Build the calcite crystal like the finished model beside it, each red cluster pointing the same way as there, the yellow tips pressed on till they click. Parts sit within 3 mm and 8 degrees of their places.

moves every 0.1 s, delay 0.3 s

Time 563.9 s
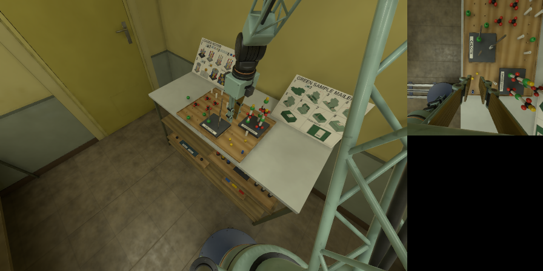C553 R537639381499600502577500564026e544461307

R523541473499495499500
R518545480498496499500
R512545486
R506539491499499499500
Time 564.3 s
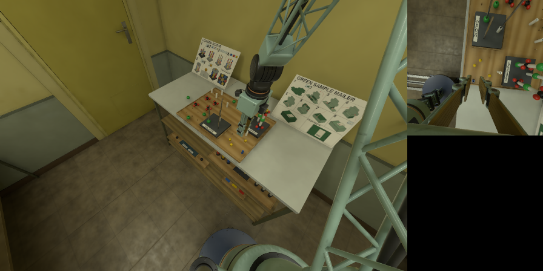C553 R550650366499600501571500570026e551462309

R502531496
R501520499
R501512500
hold
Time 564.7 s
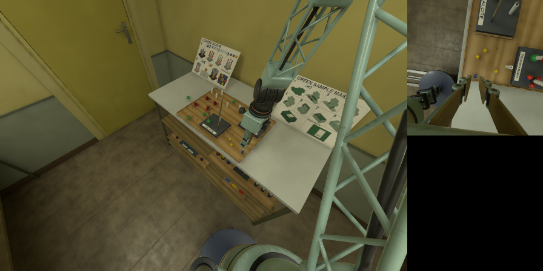C553 R555668360499600500568501573026e554472321

R500501500
hold
hold
R500509500
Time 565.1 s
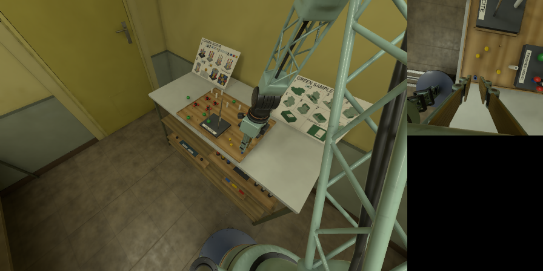C553 R556674359500600500568500573026e555476327

R500518499
R500523500
R500520500
R500514500
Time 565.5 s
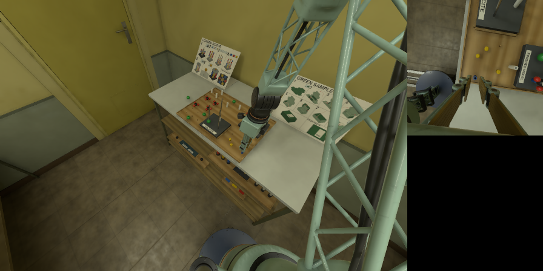C553 R556675360500600500568500573026e555477328

R500509500
hold
hold
hold
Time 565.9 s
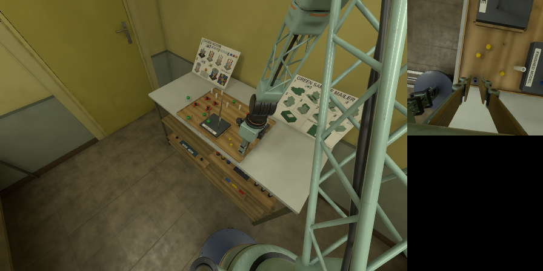C553 R556683359500600500568501573026e555483334

R500500500500500500483
hold
hold
hold
hold
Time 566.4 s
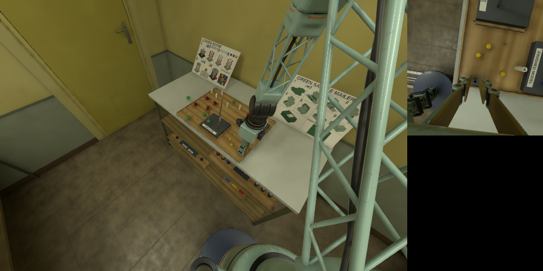C553 R556684359500600500568500573026e555484335

hold
R500498500
R500489500
R500478500
R499463501
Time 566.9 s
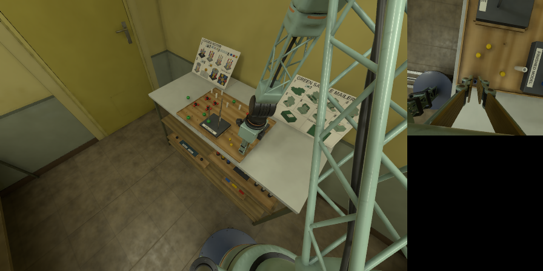C553 R556684359500600500568500573013e555484335

R498453503500499500500
R495446505499496500500
R493446509499493500500
R488448515499491500500
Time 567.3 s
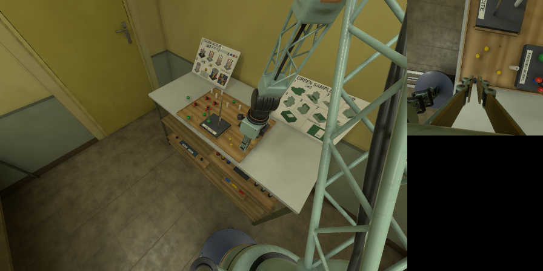C553 R556673360500600501568500573013e555477328

R485450520499490500500
R480455526499490500500
R476460530499490500500
R471468536500490500500
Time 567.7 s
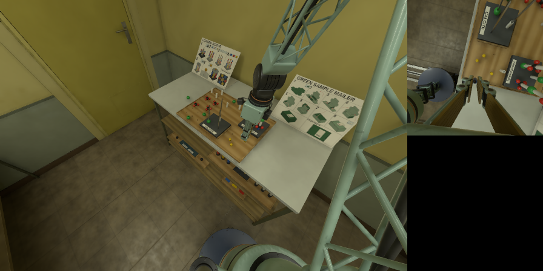C553 R552651364500600501561500579013e552463310

R469475540501490501500
R467483543501490501500
R465489544500489501500
R465495543501490501500
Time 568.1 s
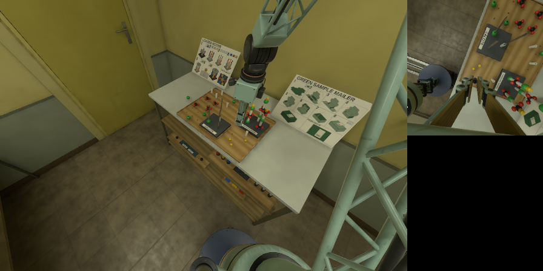C553 R542636376501600499549500587013e546459303

R467499541501492501500
R473502534502495502500
R479505527502497502500
R488507515
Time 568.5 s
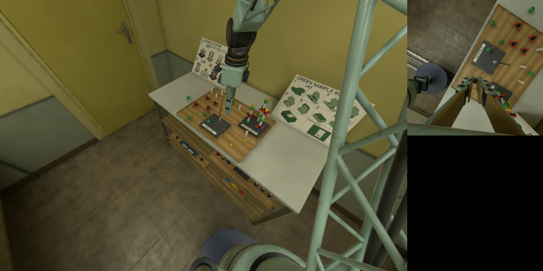C553 R529631393501600498537501593013e539463310

R495507506
R498505502
R500502500
hold
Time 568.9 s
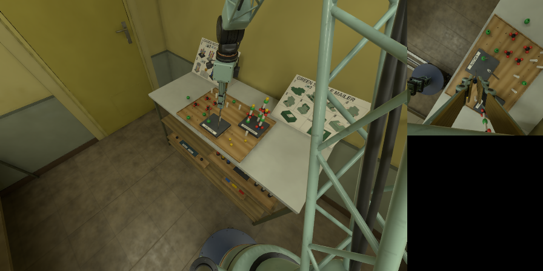C553 R522633403500600499533501594013e535469317

hold
R499505500
R499509500
R500512501
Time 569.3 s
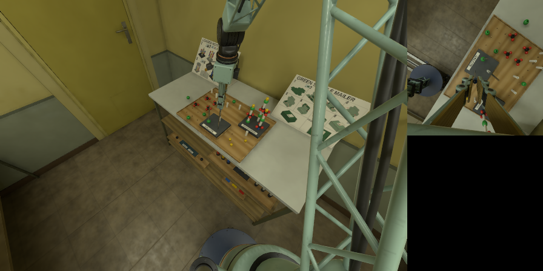C553 R521634403500600500533500594013e535469317

R500513500
R500521500
R500532500
R500540500
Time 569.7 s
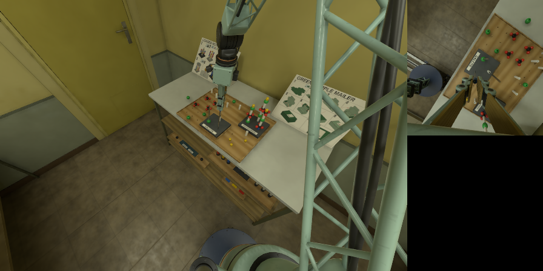C553 R521637403500600500533500594013e534470319

R500542500
R500544500
R500544500
R500543500
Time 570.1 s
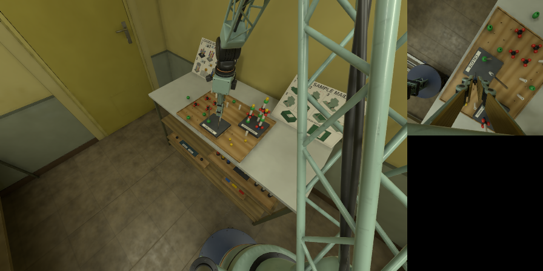C553 R521651403500600499533501594013e533476325

R500541500
R500535500
R500526500
R500515499
